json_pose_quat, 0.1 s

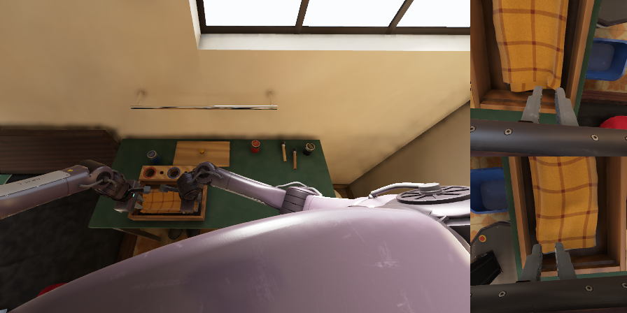R 383 109 97, 7 21 -98, 96 -28 1, 18. L 439 305 96, 0 0 -100, -96 29 0, 18. Base. Camera 120 -16 852, 49 -14 -86, -27 -96 0
{"right": {"position": [0.383, 0.109, 0.097], "rotation": [0.062, -0.794, -0.598, -0.089], "gripper": 0.018}, "left": {"position": [0.439, 0.305, 0.096], "rotation": [0.002, -0.598, 0.802, -0.001], "gripper": 0.018}, "base": [0.000, 0.000, 0.000]}

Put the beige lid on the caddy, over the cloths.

{"right": {"position": [0.390, 0.107, 0.107], "rotation": [0.056, -0.795, -0.599, -0.080]}, "left": {"position": [0.446, 0.304, 0.106], "rotation": [0.000, -0.598, 0.802, 0.000]}}
